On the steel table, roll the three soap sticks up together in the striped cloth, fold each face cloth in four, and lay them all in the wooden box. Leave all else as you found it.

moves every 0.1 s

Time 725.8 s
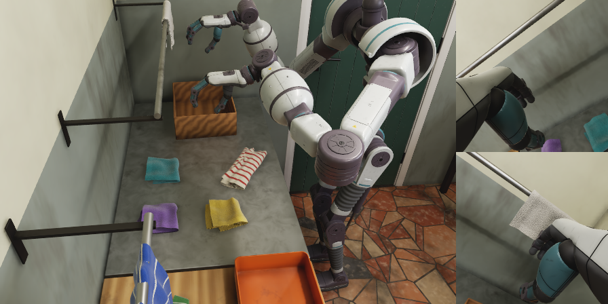C537 R471663665448586495415448491064t521516653i530600655m505600654e574726699 L484672554454589495588546509064t521484653i530400655m506400655e573655452

L498496510
L501500500
hold
hold
hold
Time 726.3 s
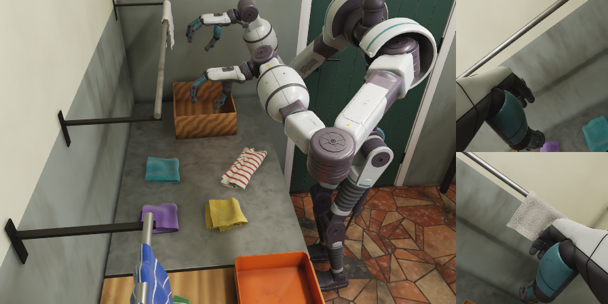C537 R471662665448585495415448491064t521516653i530600655m505600654e574725700 L484670557454589494588546509064t521484653i530400655m506400655e570655454

R499502502
L499500501
hold
hold
hold
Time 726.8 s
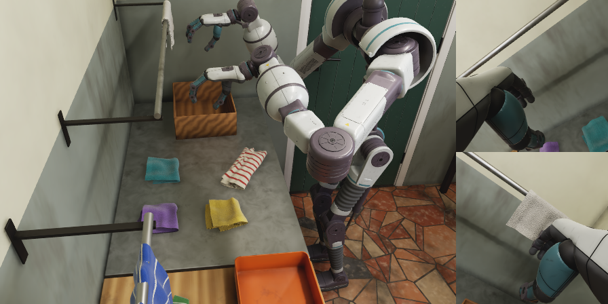C537 R470662666448585495415448491064t521516653i530600655m505600654e574725700 L483671557454589494588546509064t521484653i530400655m506400655e570655454

hold
Re498503494
Re495507480
Re492510469
Re491509465
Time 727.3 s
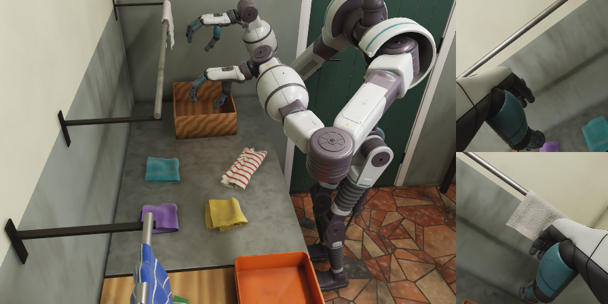C537 R470662666448585495415448491064t521516653i530600655m505600654e572728693 L483670557454589494588546509064t521484653i530400655m506400655e570655454

Re492508464
Re491506464
Re492504466
Re495503477
L500500500
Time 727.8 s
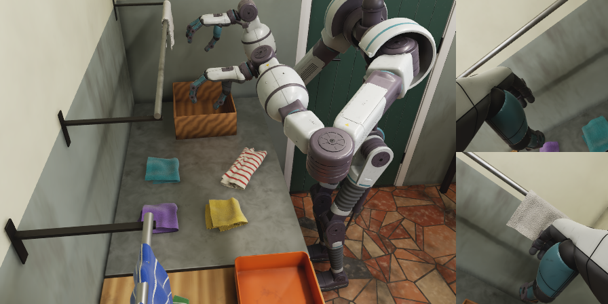C537 R470662666448585495415448491064t521516653i530600655m505600654e568731676 L483670557454589494588546509064t521484653i530400655m506400655e570655454

hold
hold
hold
hold
R499498503 L499497507
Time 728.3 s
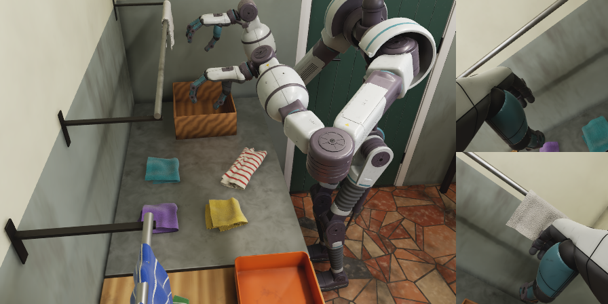C537 R470662666448585495415448492064t521516653i530600655m505600654e568731676 L483671557454589494588546509064t521484653i530400655m506400655e570655454

R499495507 L497494516500500501500
R498492511 L495491526
R497491514 L493489532500500501500e472498525
R496489516 L492486536e468495529
R496488516 L492484538500500501500e466495533
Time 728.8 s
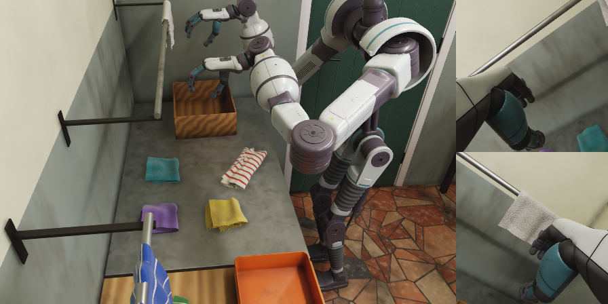C537 R469657672448585495415448491064t521516653i530600655m505600654e565727679 L480665570452588495587548509064t521484653i530400655m506400655e557655465

R497488516 L492485540500500501500e466497536
R497486516 L492483540500500502500e467494538
R497484516 L492481540e470492538
R497486514 L493483539499500501500e472491538
R497485513500500501500 L493482537e475490536
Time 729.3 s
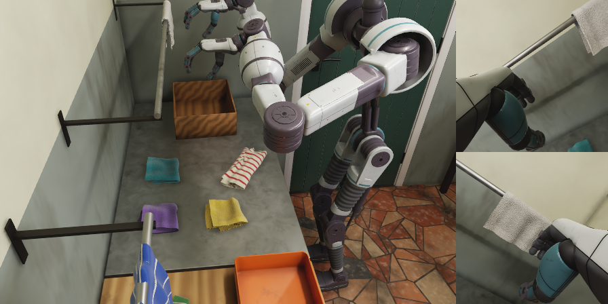C537 R467651680448585495415448491064t521516653i530600655m505600654e559722685 L476656591451587494586549509064t521484653i530400655m506400655e541652485

R497484511 L493481536500501502500e478489535
R497484510 L493480536e479488535
R497482511 L493477537500500502500e480486538
R497481512 L493475538e481484540
R497479512499500501500 L493474540e483482540
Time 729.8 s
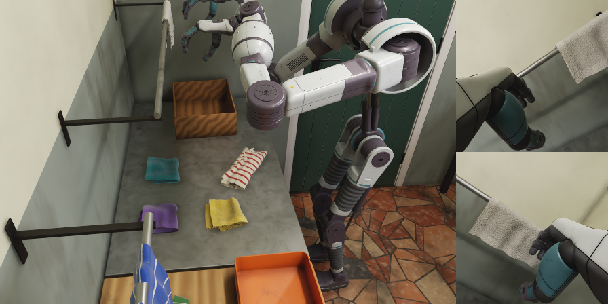C537 R466641686447585495416447491064t521516653i530600655m505600654e552714689 L473645610449586494585552509064t521484653i530400655m506400655e529644504

R497480511 L493475540500500501500e485482540
R497479510500500501500 L493474539500500502500e487482540
R497479510 L493474537e489482538
R497481509 L494475536e491482536
R497481508 L494476533500501502500e493482533
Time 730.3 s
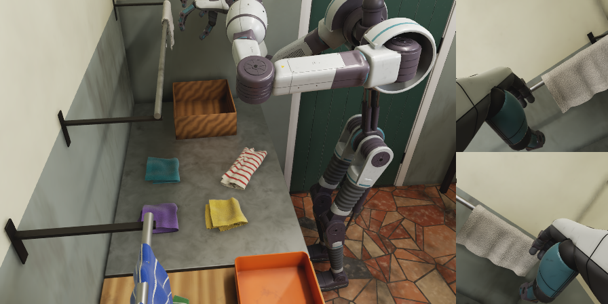C537 R464631691447584495416446492064t521516653i530600655m505600654e546706693 L469632631448585494585552509064t521484653i530400655m506400655e523635526

R498482508 L495477530e495483530
R498485507 L495480526e497486527
R498486505500500501500 L496482523e498487524
R499488504 L497486518
R499493502 L498491513500500501500
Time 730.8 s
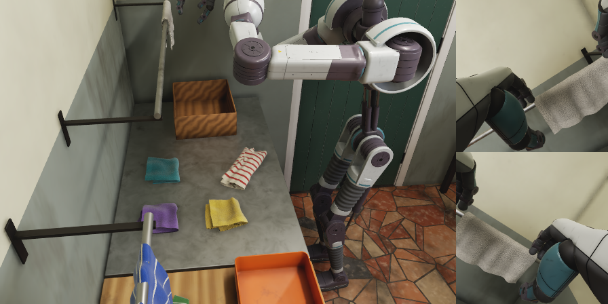C537 R463623695446584495416446492064t521516653i530600655m505600654e542699696 L467622644447584494584554508064t521484653i530400655m506400655e521627540

R499495501 L498494507
hold
hold
hold
hold
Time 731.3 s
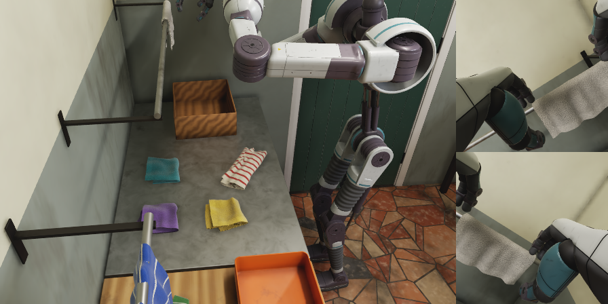C537 R463622695446584495416446492064t521516653i530600655m505600654e541698696 L466620646446584494583554508064t521484653i530400655m506400655e521626542

hold
R501500500 L501500500
L501500499
hold
hold
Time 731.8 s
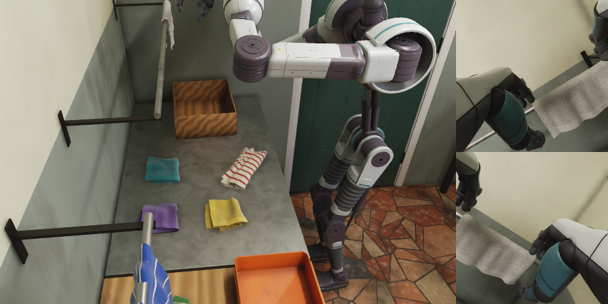C537 R463622695446584495416446492064t521516653i530600655m505600654e541698696 L466620646446584494583555508064t521484653i530400655m506400655e521626541

hold
R500500500
R498497500 L498498501
R494492499500500499500 L494494501501500499500
R490487499500500497500 L490489502501500497500e500487503
R486483499500500496500 L487487502500500496500e501476501
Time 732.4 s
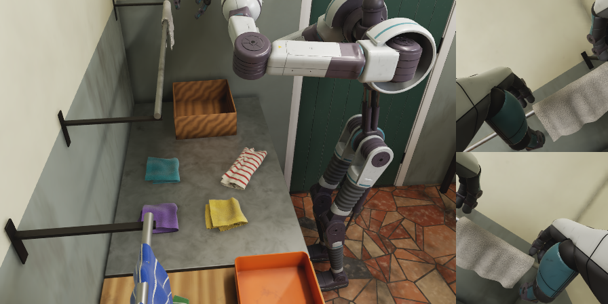C537 R460618695449586495415448492064t521516653i530600655m505600654e538694697 L463617647448585494585552509064t521484653i530400655m506400655e521624542

R483482499501500496500 L484485502500500496500e502474502
R482483498501500495500 L483486502501500495500e502483504
R482487498500500495500 L482489501501500495500
R482491499500500495500 L482493500501500495500
R481496499501500494500 L482497499501501494500
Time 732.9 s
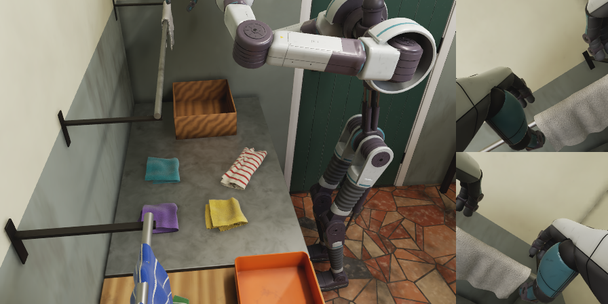C537 R451611694457590496410457491064t521516653i530600655m505600654e531681698 L455612647457590494590544509064t521484653i530400655m506400655e521616545

R480499498501500494500 L480500498502500494500
R479501497501500494500 L479502497502500493500e501494504
R479503497501500493500 L480504497501500493500e502486501
R482503498501500494500 L483502498501500494500e503483500
R487504498500500495500 L486503499501500495500e502487501
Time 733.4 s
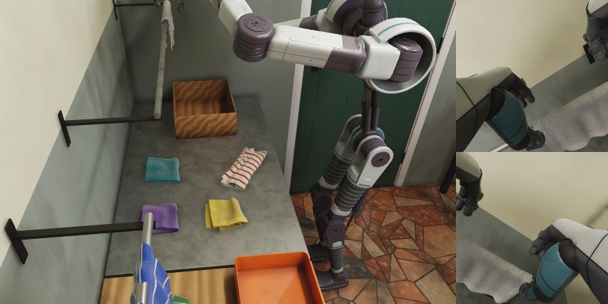C537 R441613693469595497405469490064t521516653i530600655m505600654e526672697 L445614646469595496594531510064t521484653i530400655m506400655e522611547

R492503499500500497500 L491502499501501497500e501492500
R496501500
L500500500500500500500
hold
R501500500500500500500
